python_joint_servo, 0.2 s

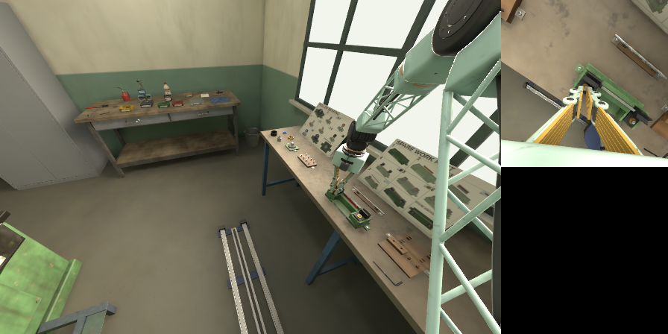R joints -12 43 99 0 38 26, 816 163 76, 0 0 -100, -24 -97 0, 8. Torso joints 147. Base. Camera 55 252 728, 68 38 -63, 49 -87 0
arm.servo_j([-0.205, 0.755, 1.725, -0.003, 0.660, 0.449])
arm.gripper.move(0.008)
torso.move(0.147)
base.move(0.000, 0.000, 0.000)

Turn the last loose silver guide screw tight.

arm.servo_j([-0.209, 0.756, 1.720, -0.003, 0.665, 0.794])
arm.gripper.move(0.000)
